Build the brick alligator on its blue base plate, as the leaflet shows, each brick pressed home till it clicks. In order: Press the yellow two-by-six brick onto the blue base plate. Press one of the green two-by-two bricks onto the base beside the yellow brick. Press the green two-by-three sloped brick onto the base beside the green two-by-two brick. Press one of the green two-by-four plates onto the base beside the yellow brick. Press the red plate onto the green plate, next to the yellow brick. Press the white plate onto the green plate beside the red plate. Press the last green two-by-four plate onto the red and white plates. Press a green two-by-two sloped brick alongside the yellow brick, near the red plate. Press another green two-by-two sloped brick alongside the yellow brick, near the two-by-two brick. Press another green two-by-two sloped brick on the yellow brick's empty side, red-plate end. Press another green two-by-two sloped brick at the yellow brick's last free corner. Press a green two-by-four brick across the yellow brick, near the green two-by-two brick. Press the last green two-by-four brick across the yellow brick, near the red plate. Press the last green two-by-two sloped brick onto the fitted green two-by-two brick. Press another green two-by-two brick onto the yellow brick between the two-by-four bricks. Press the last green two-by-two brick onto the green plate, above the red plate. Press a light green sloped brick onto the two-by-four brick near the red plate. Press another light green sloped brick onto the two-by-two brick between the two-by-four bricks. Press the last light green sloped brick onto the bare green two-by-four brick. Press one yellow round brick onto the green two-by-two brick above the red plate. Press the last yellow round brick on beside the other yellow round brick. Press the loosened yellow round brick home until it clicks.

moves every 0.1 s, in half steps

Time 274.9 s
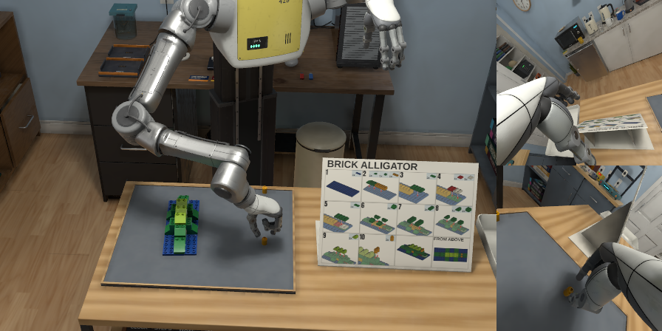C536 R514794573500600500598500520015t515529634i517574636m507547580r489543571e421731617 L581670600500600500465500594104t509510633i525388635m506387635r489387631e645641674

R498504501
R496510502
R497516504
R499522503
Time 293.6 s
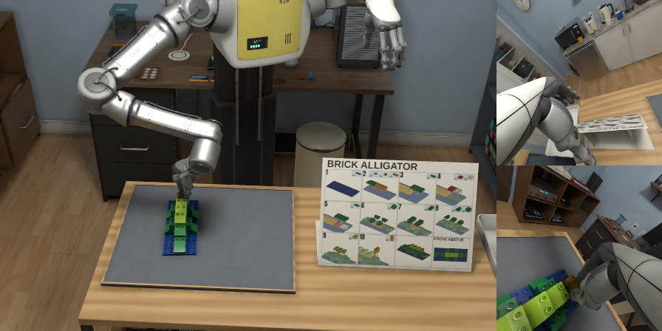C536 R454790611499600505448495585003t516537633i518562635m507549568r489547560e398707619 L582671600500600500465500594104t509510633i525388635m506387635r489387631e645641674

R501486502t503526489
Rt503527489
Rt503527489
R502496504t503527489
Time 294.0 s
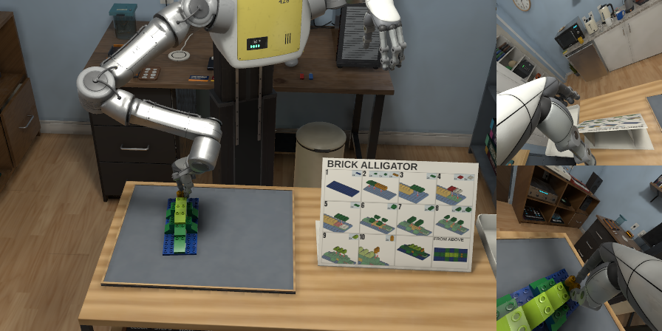C536 R454788611499600505448495585003t516536633i518562635m507549568r489547560e398706619 L581670600500600500465500594104t509510633i525388635m506387635r489387631e645641674

Rt503527489
R502502504t503527489
R502510504497498499500t503527489
R502512504t503527489
R501508502500500500500t503526489
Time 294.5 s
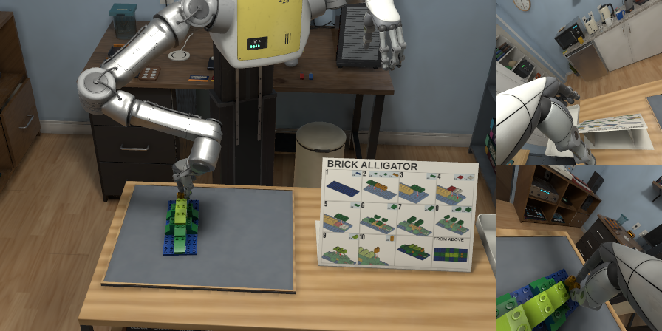C536 R454790611500600504447496585003t516537633i518562635m507549568r489547560e398707619 L581670600500600500465500594104t509510633i525388635m506387635r489387631e645641674

R501504502t503526489
Rt503526489
Rt503526490
Rt503526490
Rt503526490
R499500503t503526490
R499496503t502523492i503477490
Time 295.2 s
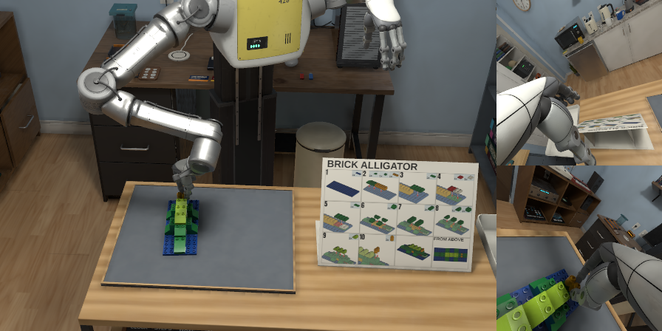C536 R454790611500600504448496585003t516536633i518562635m507549568r489547560e398707619 L581671600500600500465500594104t509510633i525388635m506387635r489387631e645641674

R501496502t501510497i501490496
R501496502t500500499i500501500
Rt500499500
hold
Rt500499500i500500499
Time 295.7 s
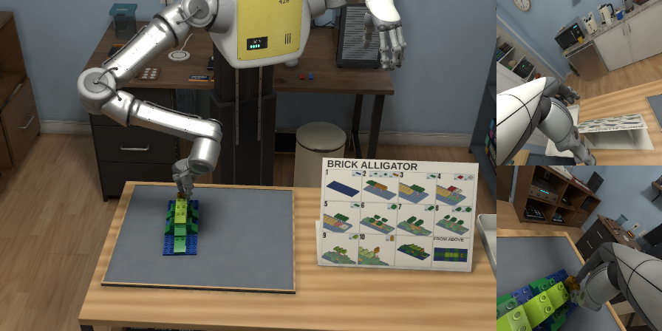C536 R454790611500600505448496585006t516534634i518564636m507549568r489547560e398707619 L581670600500600500465500594104t509510633i525388635m506387635r489387631e645641674

Rt500499500i500502500
Rt499497500i499504500
hold
Rt500499500i499503500m500499503r500499503
Rt500499500m500500502
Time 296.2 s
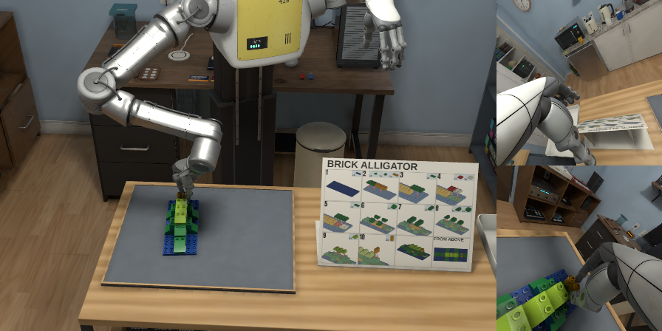C536 R454790611500600505448496585010t516532634i517568636m507549568r489547561e398707619 L581671600500600500465500594104t509510633i525388635m506387635r489387631e645641674

R501486502m500500502r500499502
R501472502m500500501
R502470504m500498503r500499503
R500474504500502500500i499499500m499499510r500498508
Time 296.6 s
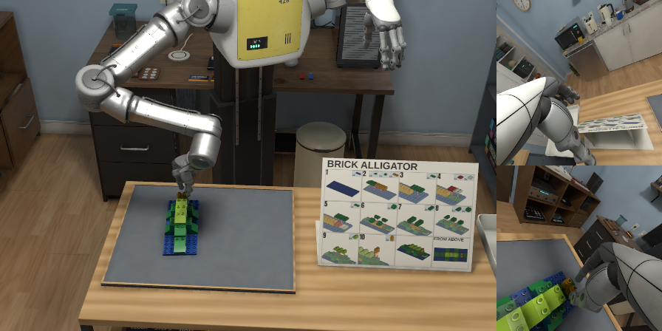C536 R454786611500600504448496585011t515532634i517569636m507548570r489546563e397704619 L581671600500600500465500594104t509510633i525388635m506387635r489387631e645641674

R499484503500524500500t501503501i500495500r500498508
R498494501498550501500i500494500
R498498501498566501500t500504501i500494500m500500502
R498498501500570500500t501505500i501494500
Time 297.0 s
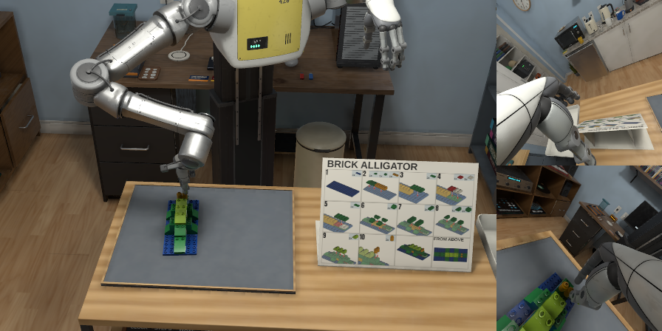C536 R454784611500600503477497597005t516535635i517564636m506547580r489544571e393701622 L581671600500600500465500594104t509510633i525388635m506387635r489387631e645641674

R497498504500570500500t501506500i501494500
R497498504498570501500t501506500i501494500
R497498504498570501500t501505500i500495500
R499498503500568500500t501505500
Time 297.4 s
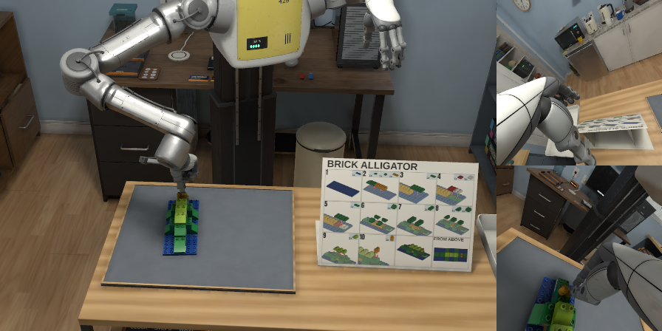C536 R453784611501600502528498596000t517541635i518557636m507547580r489544571e385696629 L581671600500600500465500594104t509510633i525388635m506387635r489387631e645641674

R498498501500568500500t500502499i500497499
R498500501498570501500t501510496i502489496m500500499r500500498e470466534
R497500504498570501500t501516494i503483494m500500496r500500497
R497498504497570499500t500506498i501493498r500500497
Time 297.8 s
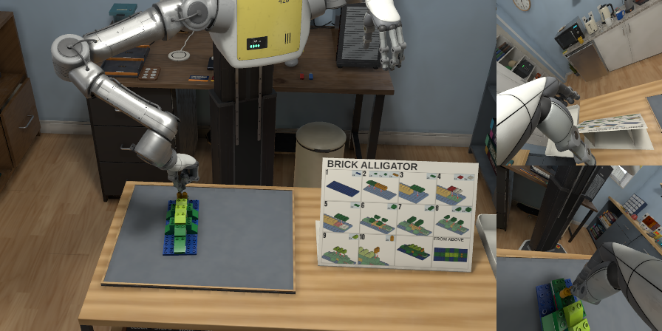C536 R453784611500600502572498569000t517543634i518555635m507547579r489544570e379689636 L581671600500600500465500594104t509510633i525388635m506387635r489387631e645641674

R497498504497570499500t500504499i500496499m500500497r500500497
R499498503498570501500t501503499i501496499m500500497r500500497
R499500503498570501500m500500497r500500497
R499500503498568501500i501497499r500501498
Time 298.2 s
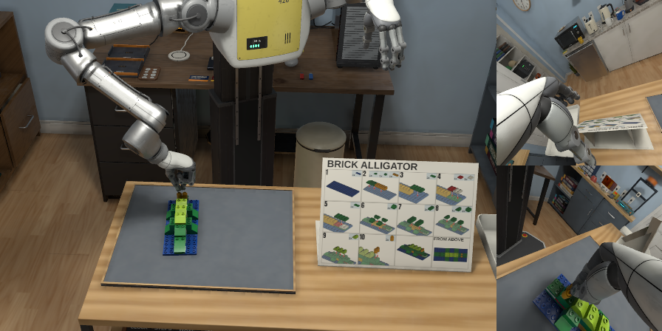C536 R452784610500600501597500523000t517542634i519555635m507547574r489544566e374680644 L581670600500600500465500594104t509510633i525388635m506387635r489387631e645641674

R500498504497544499500
R503496505496518497500
R502504504
R502512504
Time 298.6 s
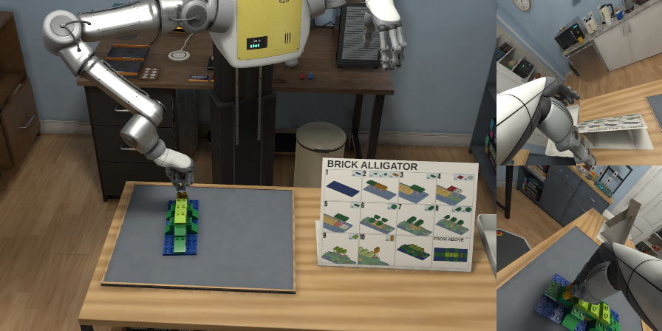C536 R452784611501600500600499503000t517543634i519555636m507547573r489545565e372677646 L581670600500600500465500594104t509510633i525388635m506387635r489387631e645641674

R502518504
R502520504
R499524503t501505498i501495498r500500501
R499530503t503515494i503485494e504526494
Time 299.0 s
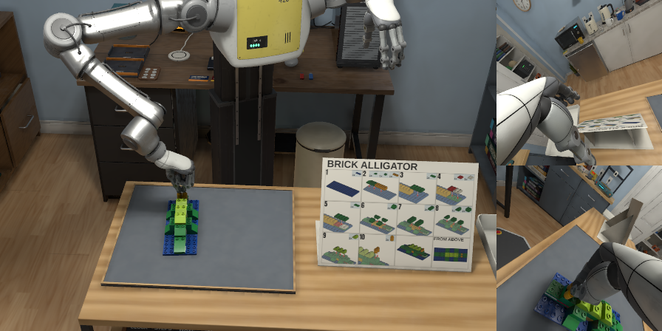C536 R452786611501600499600499503000t517542634i519555635m507547573r489545565e373679646 L581670601500600500465500594104t509510633i525388635m506387635r489387631e645641674

R498532501t505525488i505475487m500501499r500501499e505522491
Rt506526488i503475487m500500497r500501497e504524494
R501522502i501477487m500500497
R502512504t505523489i505477487m500500497r500501497
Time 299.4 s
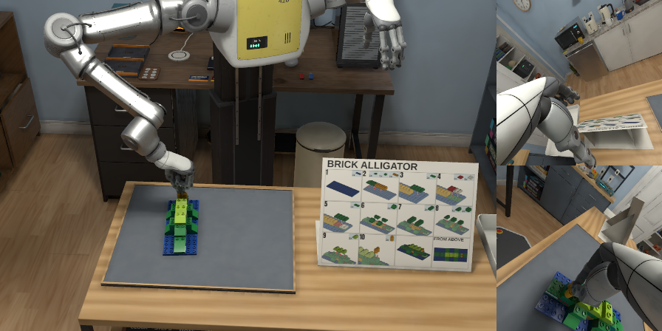C536 R452786611500600499600501503000t518544632i518553635m507547571r489546563e373679645 L582671601500600500465500594104t509510633i525388635m506387635r489387631e645642674

R502498504t505523489i506478488m500501498
R502482504t504519490i505482490m500500497r500501498
R502470499t503513493i504488494m500499500r500499500
R502468495t500498498i501504500m500498504r500498505
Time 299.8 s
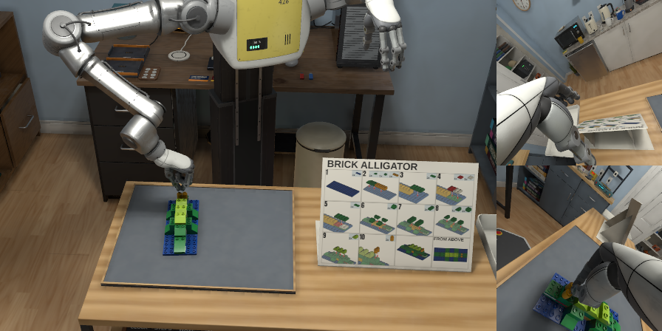C536 R452783610501600500600499503000t518544632i520554634m507547568r489546561e373676646 L581671600500600500465500594104t509510633i525388635m506387635r489387631e645641674

R502476490t498486501i499518503m500499509r500498508
R503484488t497483502i494521503m500499508r500500507
R500492491t498488502i497514502m500501507r500499506
Rt499496501i497504500m500501504
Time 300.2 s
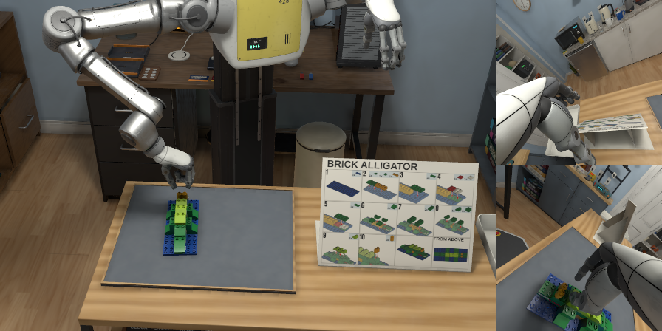C536 R452780608501600499600499503012t515530633i519571637m507546577r489545569e373674645 L581670600500600500465500594104t509510633i525388635m506387635r489387631e645641674

R501498502t500501501i498498499
Rt500502501i499498499
R502496504t500499500i499502499
R502488504t499495500i499507500
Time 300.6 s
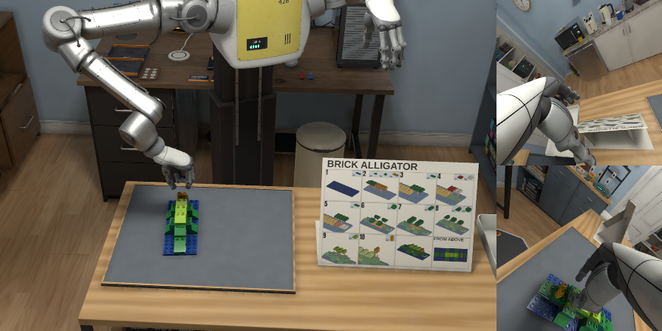C536 R452779607501600500600499503013t515530634i517571636m507547580r489543572e373673645 L581670600500600500465500594104t509510633i525388635m506387635r489387631e645641674

R501478502t499492500i500510500
R501472502t499491500i500511500
R503468501t498490500i500511500
R503468483501500502500t498490500i499510500
